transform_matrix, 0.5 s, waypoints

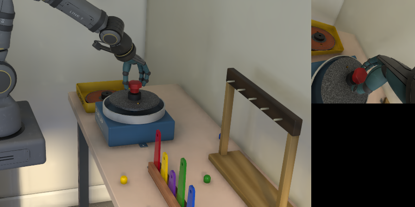R 475 34 158, -1 -1 -100, 92 39 -1, 50, tips 12 8 105, 18 70 106, 4 71 105. Base. Camera -46 -1359 742, 36 84 -40, 93 -37 5
matrix: -0.388 0.922 -0.009 0.475 0.922 0.388 -0.008 0.034 -0.003 -0.012 -1.000 0.158; gripper: 0.050; thumb: 0.012 0.008 0.105; index: 0.018 0.070 0.106; middle: 0.004 0.071 0.105
base: 0.000 0.000 0.000

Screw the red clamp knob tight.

matrix: -1.000 0.026 0.004 0.478 0.026 1.000 0.001 0.035 -0.004 0.001 -1.000 0.160; gripper: 0.051
